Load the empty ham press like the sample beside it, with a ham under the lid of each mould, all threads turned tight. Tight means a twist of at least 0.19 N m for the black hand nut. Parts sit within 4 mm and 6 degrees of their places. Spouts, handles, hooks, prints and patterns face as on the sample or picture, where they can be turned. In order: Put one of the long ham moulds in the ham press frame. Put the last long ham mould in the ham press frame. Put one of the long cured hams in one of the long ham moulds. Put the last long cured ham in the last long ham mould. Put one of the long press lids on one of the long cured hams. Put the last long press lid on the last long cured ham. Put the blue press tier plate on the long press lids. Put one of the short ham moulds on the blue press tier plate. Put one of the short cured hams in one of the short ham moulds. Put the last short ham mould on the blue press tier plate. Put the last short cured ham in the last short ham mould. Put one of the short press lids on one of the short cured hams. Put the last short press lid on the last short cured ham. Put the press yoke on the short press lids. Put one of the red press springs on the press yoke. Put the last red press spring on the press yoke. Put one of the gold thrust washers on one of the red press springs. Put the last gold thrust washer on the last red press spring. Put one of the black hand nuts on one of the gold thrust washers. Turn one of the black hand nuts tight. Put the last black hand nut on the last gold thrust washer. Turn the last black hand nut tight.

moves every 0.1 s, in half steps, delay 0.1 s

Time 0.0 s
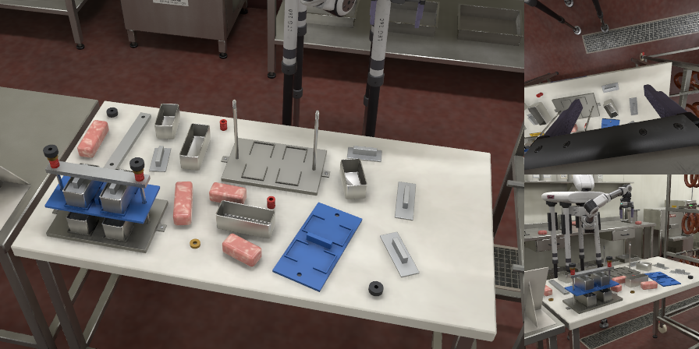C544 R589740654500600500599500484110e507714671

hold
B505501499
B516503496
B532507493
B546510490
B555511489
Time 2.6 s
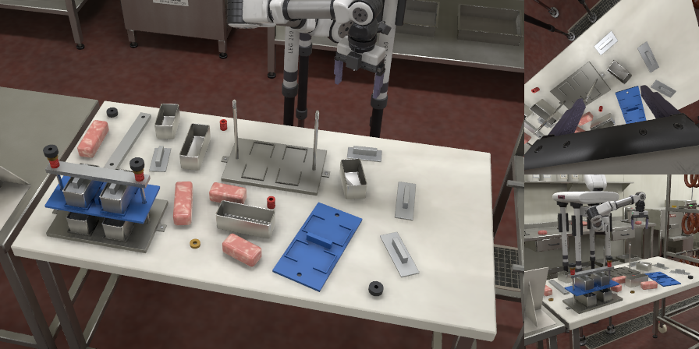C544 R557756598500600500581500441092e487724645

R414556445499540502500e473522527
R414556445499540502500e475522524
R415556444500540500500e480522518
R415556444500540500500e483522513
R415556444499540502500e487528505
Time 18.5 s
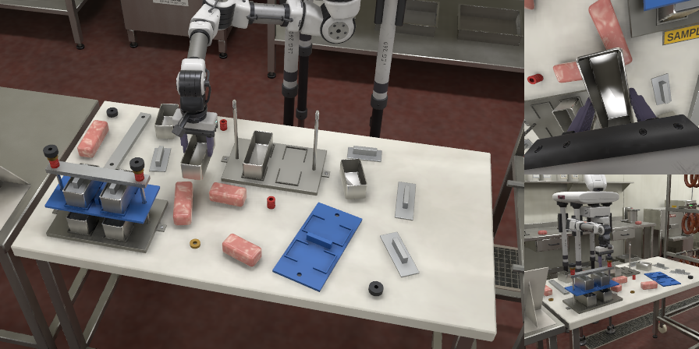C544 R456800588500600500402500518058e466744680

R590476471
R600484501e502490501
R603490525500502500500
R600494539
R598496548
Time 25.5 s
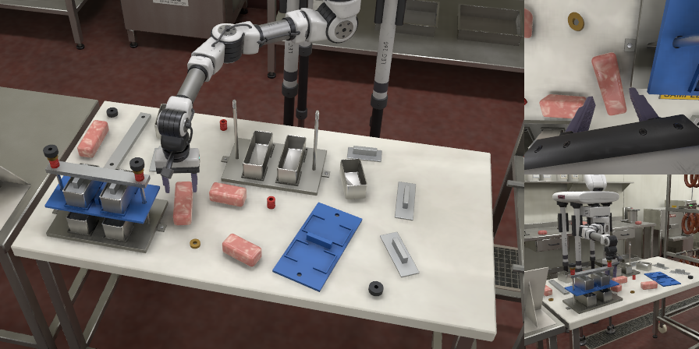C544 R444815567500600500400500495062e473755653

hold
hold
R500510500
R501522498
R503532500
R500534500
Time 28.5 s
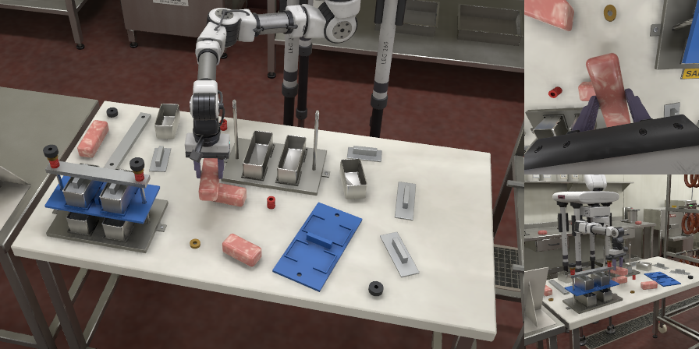C544 R466803571500600499400500504048e470746662

R600462525500508500500
R599462534500508500500
R591466548501508498500
R579470562501508498500e494482540
R556478580501508498500
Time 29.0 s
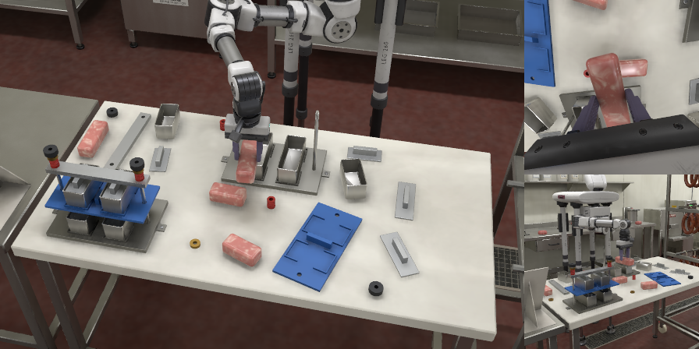C544 R492794579499600500401499511048e470738667

R533486595501508498500
R513498603501508498500
R501510602501508498500
R495530583501508498500
R495546558500506500500
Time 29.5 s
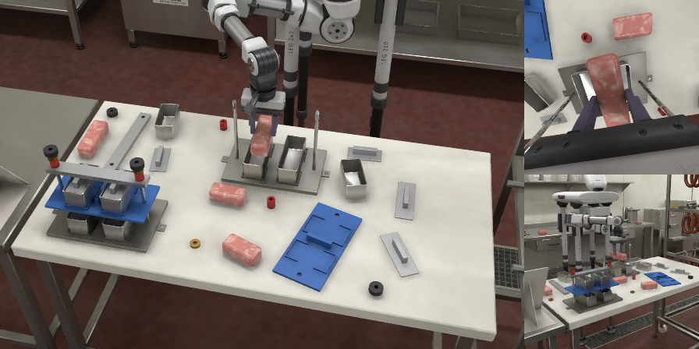C544 R499792603499600500402499518048e467736687

R499544529500504500500
R500532510
R500520500
R498512499
R500504500
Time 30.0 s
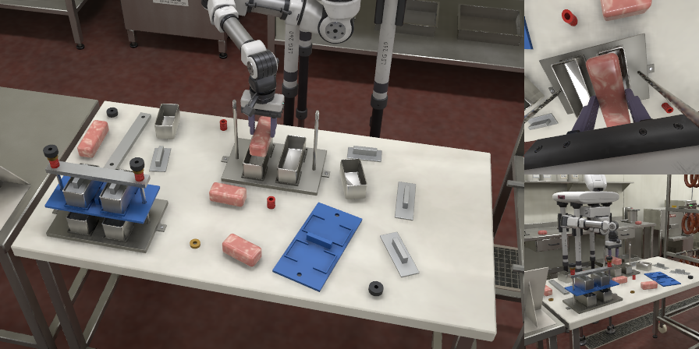C544 R499802611499600500402499521048e466740694

R500502500
hold
hold
hold
R493504503
R488510503
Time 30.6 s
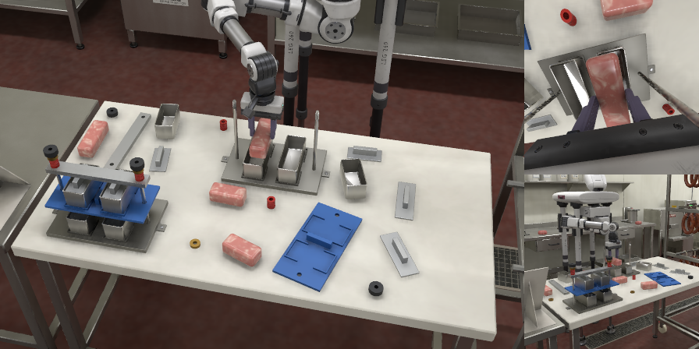C544 R499803611499600500402499521048e466740694

R484516506
R487516505
R490514503
R497512500
R500520500
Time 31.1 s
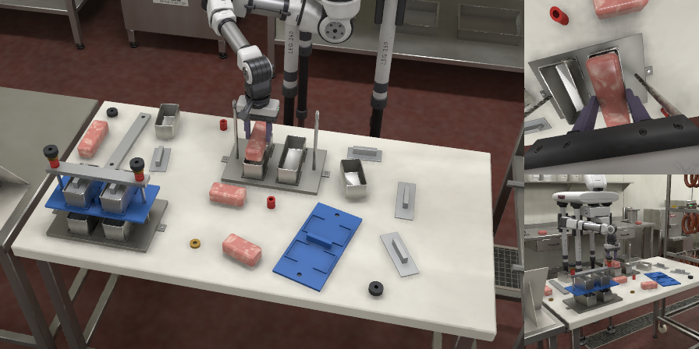C544 R495807611499600500402499521048e465742696

R502528501
R500530500
R500526500
R500516500
R502508501
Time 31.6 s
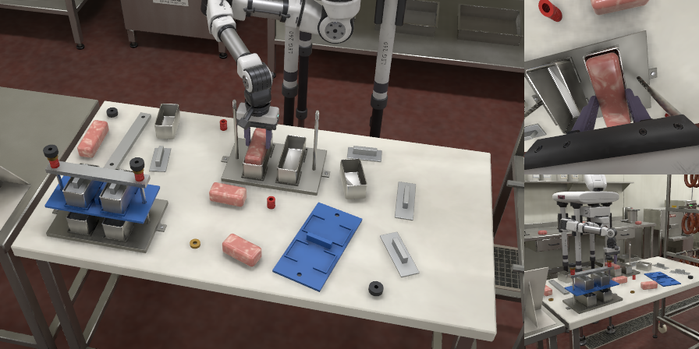C544 R495813611499600500402499521048e465745696

hold
hold
R500500500501500498511
hold
hold
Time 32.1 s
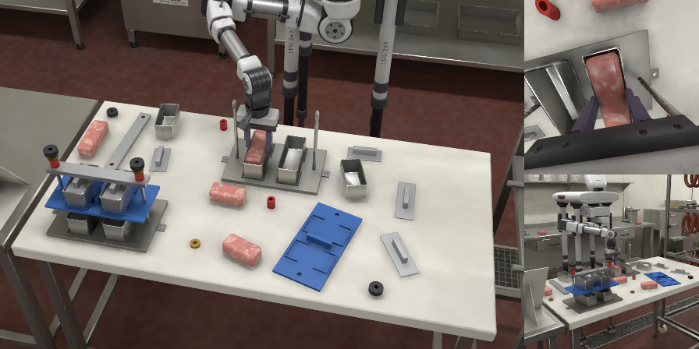C544 R495815612500600500402500521048e465746696

hold
hold
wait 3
R503486500
R509470501
R525446510
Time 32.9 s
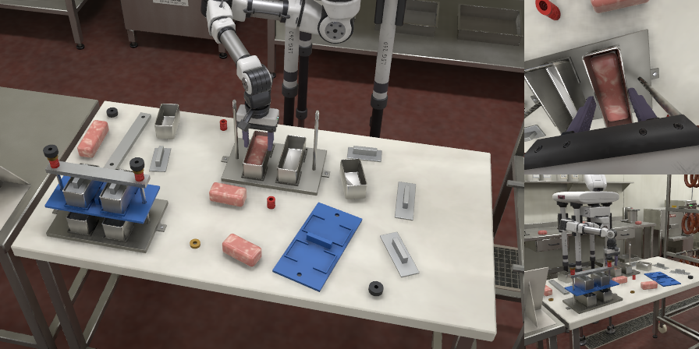C544 R496814611500600500402500521059e465746695

R543430523500500500511
R551426546
R548432567e512470553
R539442580
R522452582
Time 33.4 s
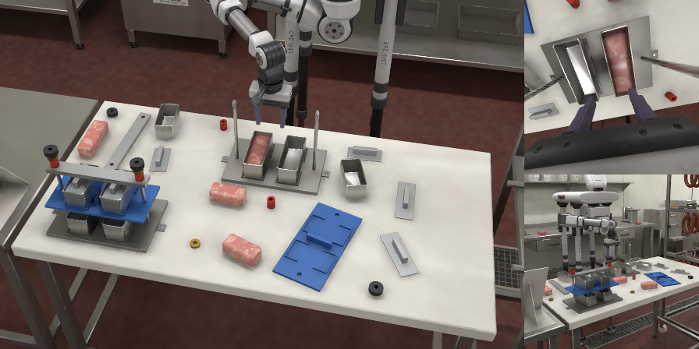C544 R505798620499600500402499521059e467737702

R484462567500500500500
R446470545
R413480519
R396490497
R388496484
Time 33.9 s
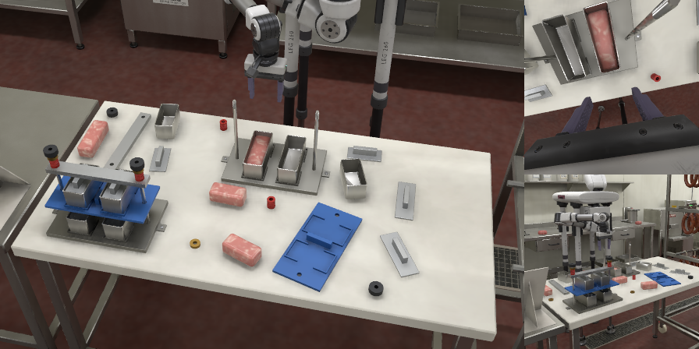C544 R498788635499600500402499521070e471736720

R389502477
R391508474
R392516472
R395528471
R403544474
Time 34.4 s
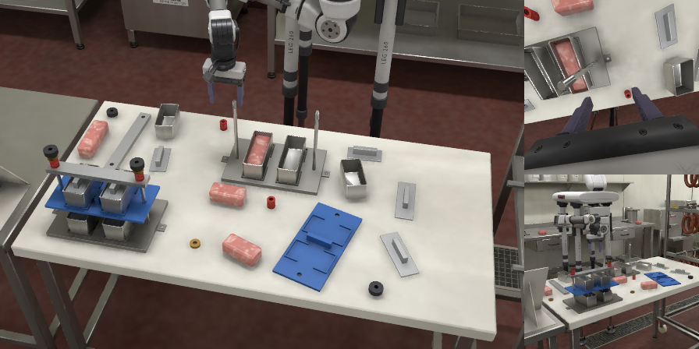C544 R470789629500600500402500521070e469741718

R424560480
R448568487
R473558493
R488540496
R497518498
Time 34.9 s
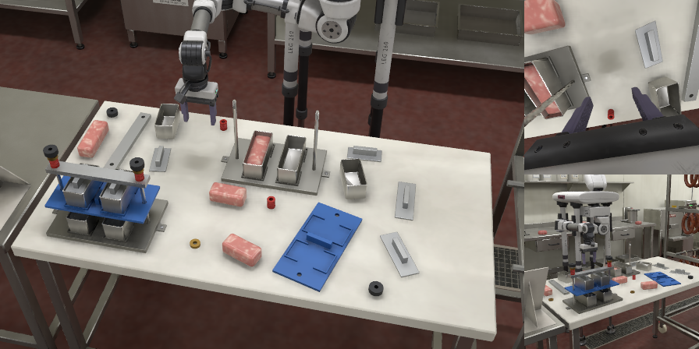C544 R453801624500600500402500521070e466748713

R500506500
hold
hold
hold
B501496500
B502489500
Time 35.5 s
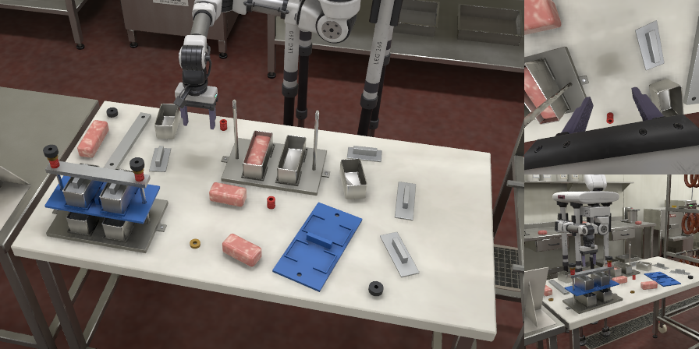C544 R453805624500600500402500521070e466749713

B505480500
B507473500
R498502499 B509467500
B509463501
B510461501
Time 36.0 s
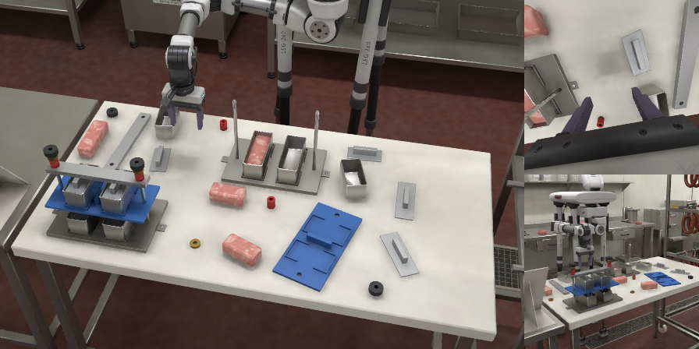C544 R444805624500600500402500521070e455749713

B510460500
B510460500
B510463500
B509468500
B507474500
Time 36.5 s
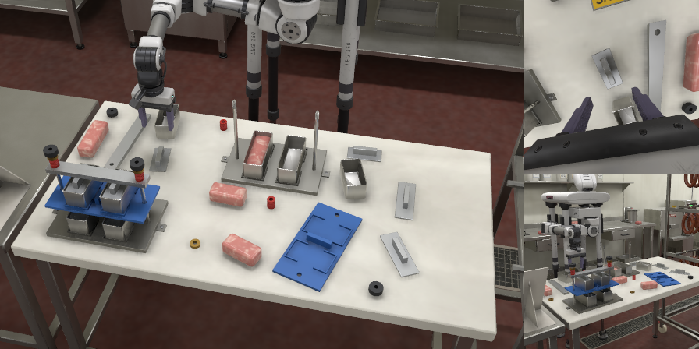C544 R423805623500600500402500521070e434749712

B505480500
B503488500
hold
hold
hold
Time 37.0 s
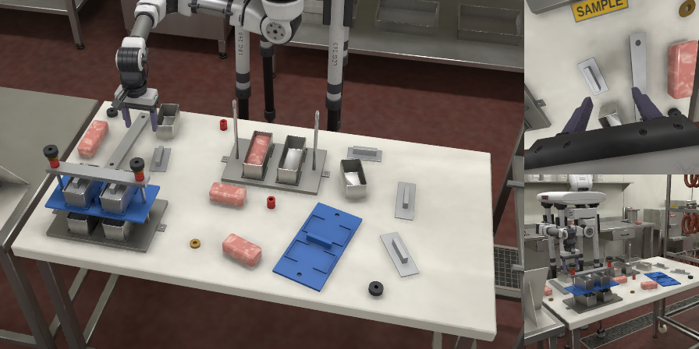C544 R411805622500600500402500521070e425749711

hold
hold
hold
R485498504
R466498510
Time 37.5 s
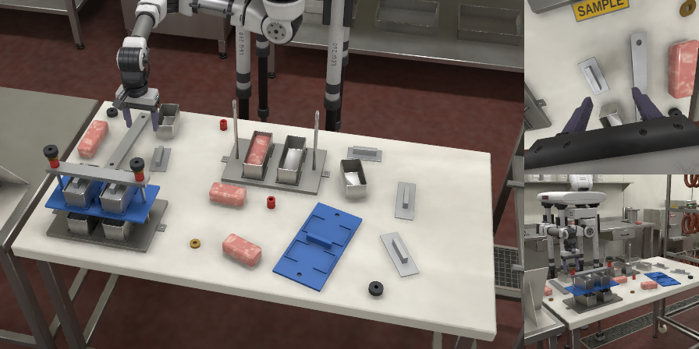C544 R412805622500600500402500521070e425749712

R436498521
R411500527
R395500533
R391502535500498500500
R391508535
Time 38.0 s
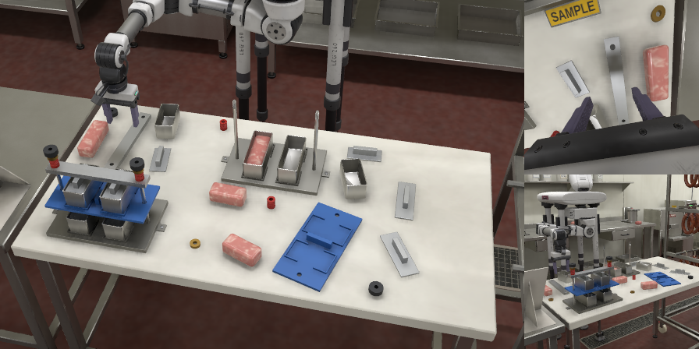C544 R397805627500600500402500521070e425750712

R395516533
R413528526
R434538519
R466540510500498503500
R488534503
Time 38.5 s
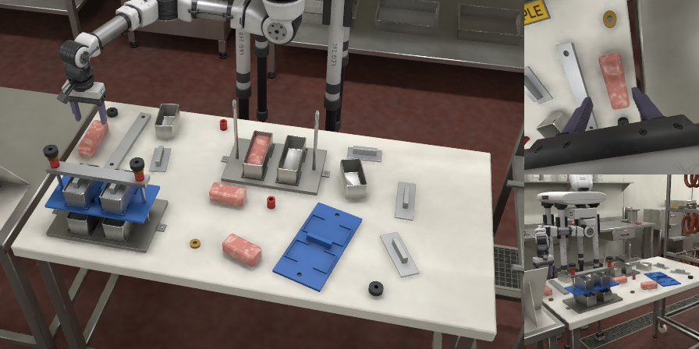C544 R370810635501600499402501520070e424754707

R498522499
R500512500
hold
hold
hold
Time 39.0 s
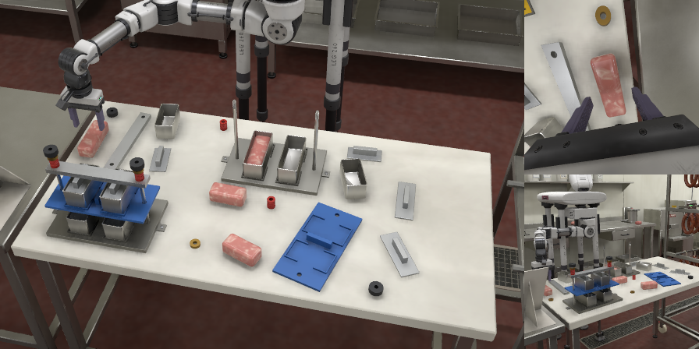C544 R368815635500600500402500520070e424756707

R503510500
R504522501
R504532501501500498500
R503532500
R503530500
R502528501
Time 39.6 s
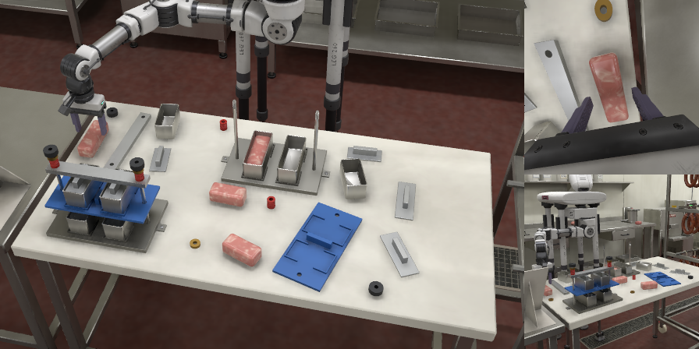C544 R369820635500600500402500520070e423759707

R500520500
R500510500
R500504500
R500502500500500500474
R500500500
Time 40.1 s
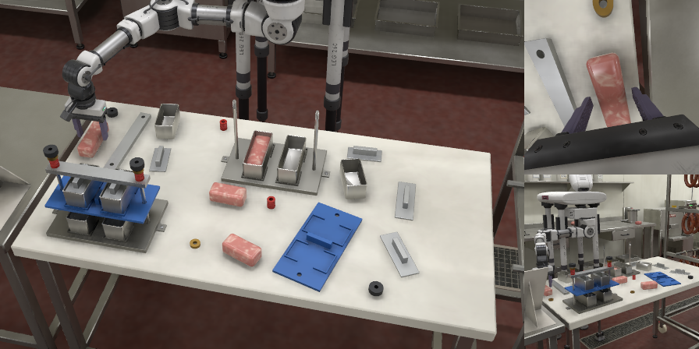C544 R369825635500600500402500520070e423761707

hold
hold
hold
hold
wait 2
R500484500
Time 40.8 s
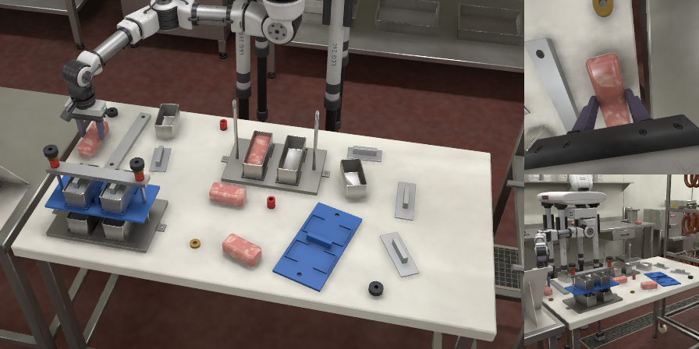C544 R369825635501600500402500520048e423761707

R501464498
R508432496
R517406493
R525390489500502500500
R528388488
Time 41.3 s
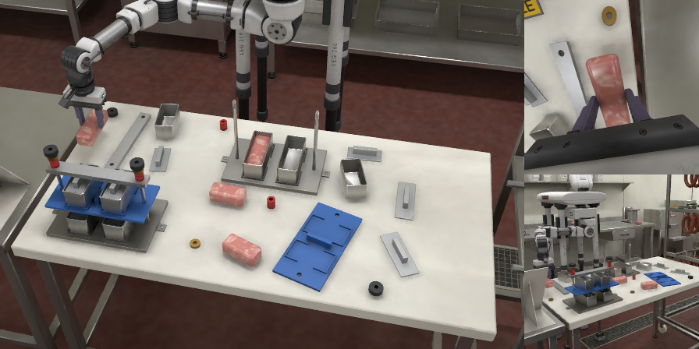C544 R372810634500600500402500520048e424755708

R529388487
R529388487
R530390485e508450489
R530390485e509452487
R530390485
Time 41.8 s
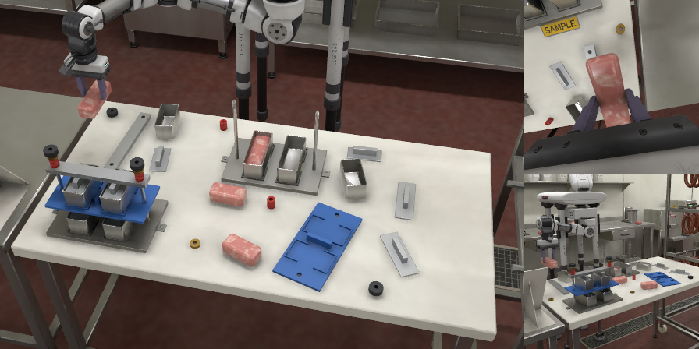C544 R380781631500600500402500520048e426740707

R532390486500502503500
R529398487
R527410487500500500500
R519436491
R511460495
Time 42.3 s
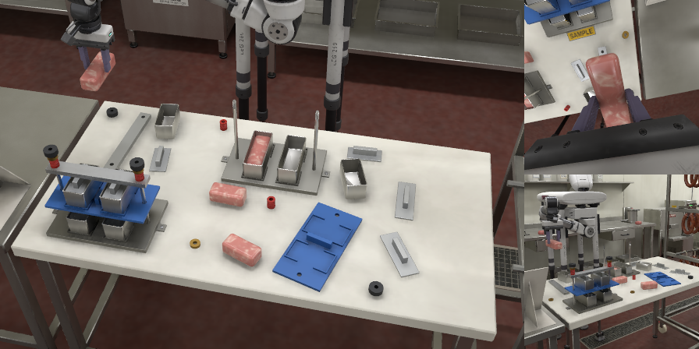C544 R387758628499600500402499521048e429727702

R506480499
hold
hold
hold
Re497508498
Re491524496
